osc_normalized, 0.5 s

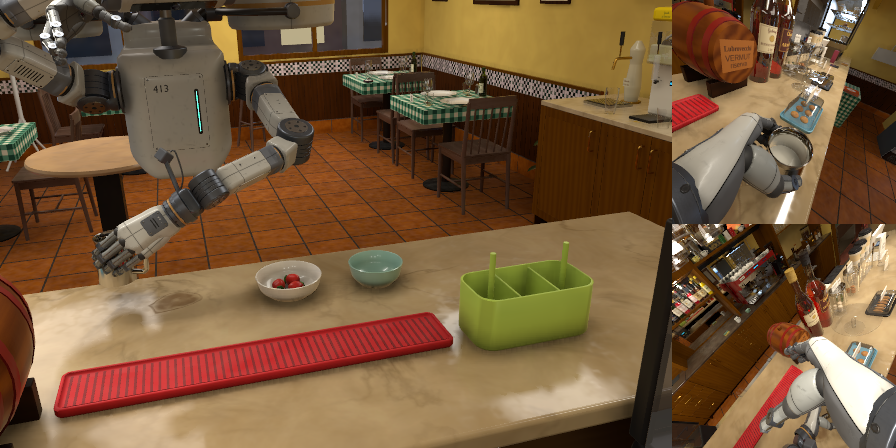R 457 -122 500, 72 50 -48, 47 -86 -19, 96, tips 15 -12 123, 21 106 124, 4 106 125, -13 107 122, -28 104 102. L 441 -151 105, -52 -57 -64, -74 67 -1, 60, tips 16 -11 124, 21 -84 125, 4 -86 125, -12 -84 121, -27 -81 110. Camera 1588 -3 559, -90 23 -36, 26 97 -3

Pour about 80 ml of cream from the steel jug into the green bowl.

[0.000, 0.000, 0.000, 0.000, 0.000, 0.000, -1.00, 0.000, 0.000, 0.000, 0.000, 0.000, 0.000, 0.000, 0.000, 0.000, 0.000, 0.000, 0.000, 0.000, 0.000, 0.000, -0.003, 0.006, 0.026, 0.000, 0.000, 0.000, 0.07, 0.000, 0.000, 0.000, 0.000, 0.000, 0.000, 0.000, 0.000, 0.000, 0.000, 0.000, 0.000, 0.000, 0.000, 0.000]
